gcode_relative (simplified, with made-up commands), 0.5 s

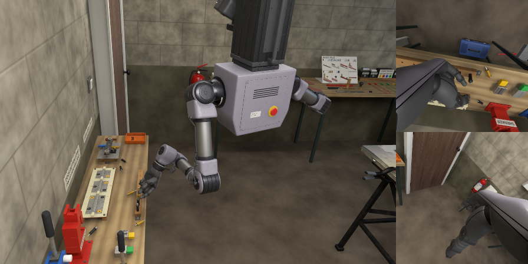R 454 -396 1216, 0 0 -100, 100 0 0, 96, tips 15 -12 123, 26 105 124, 5 106 125, -16 106 122, -40 102 103. L 154 442 951, -37 89 -28, -33 16 93, 11, tips 15 -29 124, 22 -65 126, 5 -44 74, -11 -40 66, -27 -38 59. Base. Camera -965 788 1892, 77 -43 -46, -46 -88 5

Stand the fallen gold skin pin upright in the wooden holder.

T2 G91 G1 X14.7 Y3.2 Z-0.8 A-7.7 B-22.5 C28.5 S10.6
